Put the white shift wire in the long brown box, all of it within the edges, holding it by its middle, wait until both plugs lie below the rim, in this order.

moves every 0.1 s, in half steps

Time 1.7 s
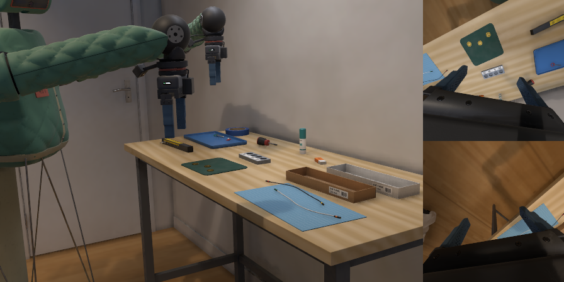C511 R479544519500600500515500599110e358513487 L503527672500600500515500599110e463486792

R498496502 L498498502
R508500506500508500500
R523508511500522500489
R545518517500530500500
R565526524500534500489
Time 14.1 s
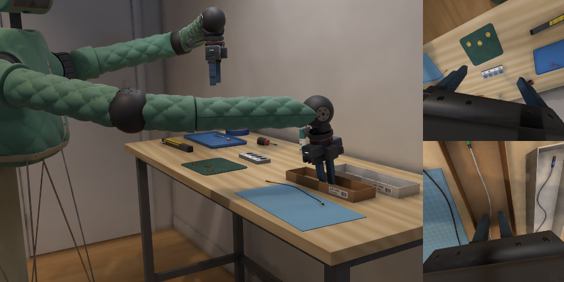C511 R580596577515599509586483548021e444533561 L503527672500600500515500599110e463486791

R496460501
R496436499
R496418499500500500540
R496406501500500500540
R497400503500500500540
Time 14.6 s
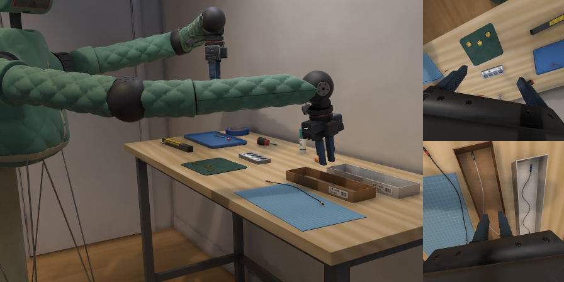C511 R579577577515599508586483548021e444525558 L503527672500600500515500599110e463486792

R496402501500500500540
R496412501500500500540
R496430501500500500540
R496454501500500500540
R496474501500500500540
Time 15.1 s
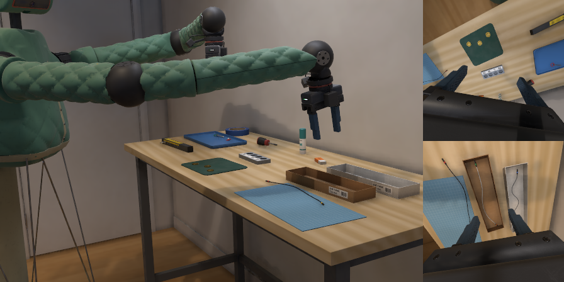C511 R579559577515599508586483548075e444515557 L503527672500600500515500599110e463486791

R496488501500500500540
R496496501500500500524
hold
hold
hold
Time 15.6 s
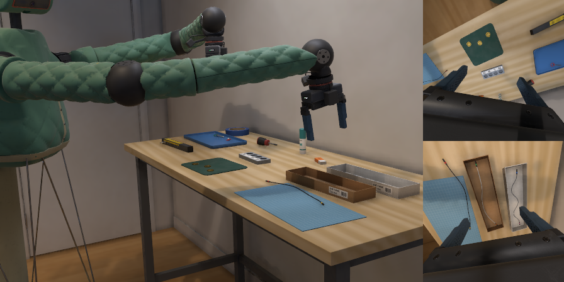C511 R579559577515599508586483548110e444514557 L503527672500600500515500599110e463486791

hold
hold
R496498499
hold
hold
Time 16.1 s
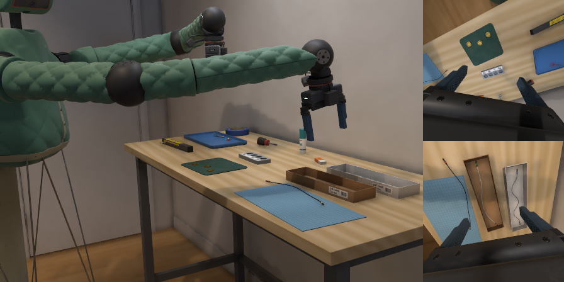C511 R579559577515599508586483548110e444514557 L503527672500600500515500599110e463486791

hold
hold
hold
hold
hold
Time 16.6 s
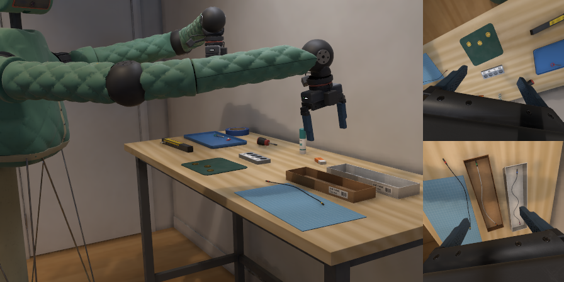C511 R579559577515599508586483548110e444514557 L503527672500600500515500599110e463486791

hold
hold
hold
hold
hold
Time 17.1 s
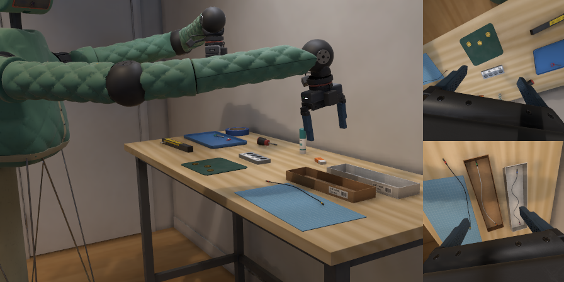C511 R579559577515599508586483548110e444514557 L503527672500600500515500599110e463486791

hold
hold
hold
hold
hold
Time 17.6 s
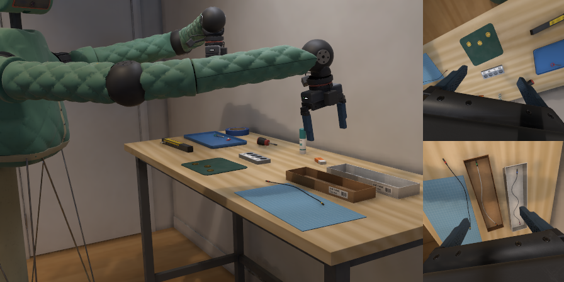C511 R579559577515599508586483548110e444514557 L503527672500600500515500599110e463486791

hold
hold
hold
hold
hold
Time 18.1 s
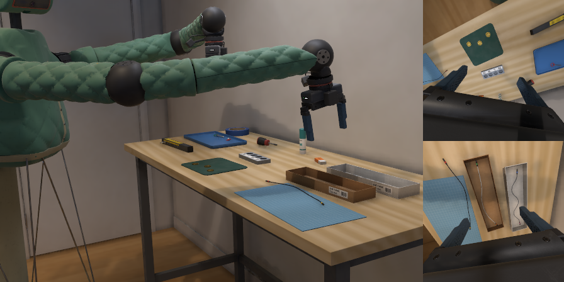C511 R579559577515599508586483548110e444514557 L503527672500600500515500599110e463486791

hold
hold
hold
hold
hold
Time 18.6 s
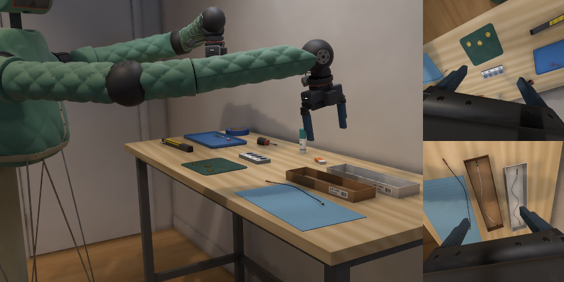C511 R579559577515599508586483548110e444514557 L503527672500600500515500599110e463486791

hold
hold
hold
hold
hold
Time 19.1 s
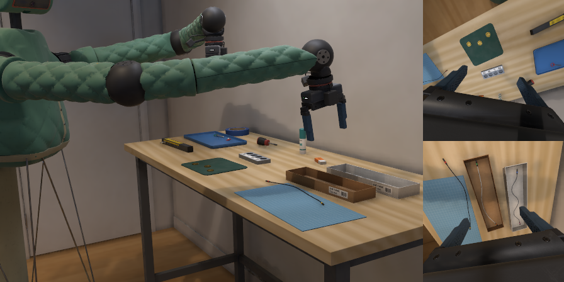C511 R579559577515599508586483548110e444514557 L503527672500600500515500599110e463486791

done
